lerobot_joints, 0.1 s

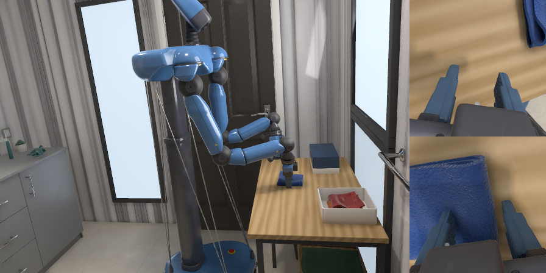R joints -23 12 88 12 -94 23, 474 3 22, -1 23 -97, 2 -97 -23, 58. L joints 11 -7 120 16 -107 -27, 406 222 82, 14 -24 -96, -38 -91 17, 45. Torso joints 708. Base. Camera 639 -1604 712, -34 91 -25, 94 32 -11
{"right_j1.pos": -23.0, "right_j2.pos": 11.7, "right_j3.pos": 87.6, "right_j4.pos": 12.3, "right_j5.pos": -94.3, "right_j6.pos": 23.0, "right_grip.pos": 62, "left_j1.pos": 11.4, "left_j2.pos": -7.1, "left_j3.pos": 119.9, "left_j4.pos": 15.8, "left_j5.pos": -106.6, "left_j6.pos": -27.4, "left_grip.pos": 48, "t1.pos": 708.2, "forward.pos": 0.0, "left.pos": 0.0, "turn_left.pos": 0.0}

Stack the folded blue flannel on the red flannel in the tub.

{"right_j1.pos": -23.0, "right_j2.pos": 11.8, "right_j3.pos": 87.4, "right_j4.pos": 12.9, "right_j5.pos": -93.9, "right_j6.pos": 23.1, "right_grip.pos": 58, "left_j1.pos": 11.4, "left_j2.pos": -7.0, "left_j3.pos": 119.9, "left_j4.pos": 15.8, "left_j5.pos": -106.6, "left_j6.pos": -27.4, "left_grip.pos": 48, "t1.pos": 708.2, "forward.pos": 0.0, "left.pos": 0.2, "turn_left.pos": 0.0}
